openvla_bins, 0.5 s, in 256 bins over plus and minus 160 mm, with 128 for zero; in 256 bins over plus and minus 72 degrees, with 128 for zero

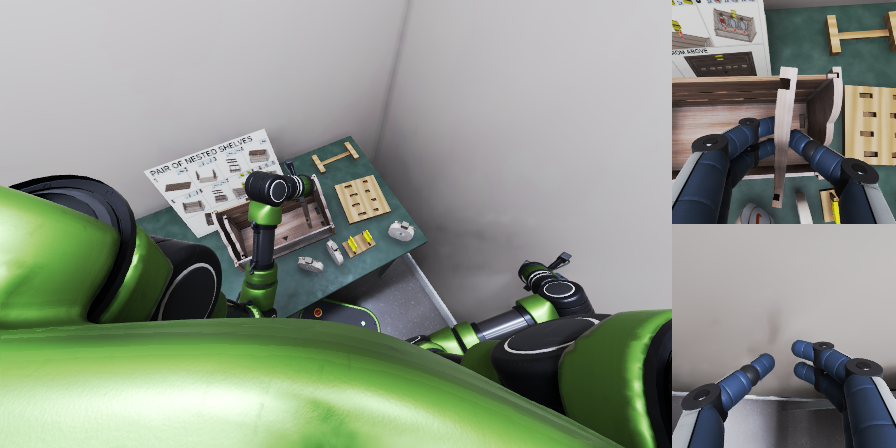R 632 152 669, 77 9 63, 49 55 -68, 16, tips 0 -17 145, 12 16 146, -12 16 146. L -119 -102 745, -13 -1 99, 96 -26 12, 5, tips 0 11 144, 12 -12 146, -12 -11 147. Base. Camera 861, 0 -42 -91

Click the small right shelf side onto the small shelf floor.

128 128 128 128 128 128 32 128 128 128 128 128 128 128 128 128 116 135 139 129 130 119 0 128 128 128 128 128 128 128 128 128 128 128 128
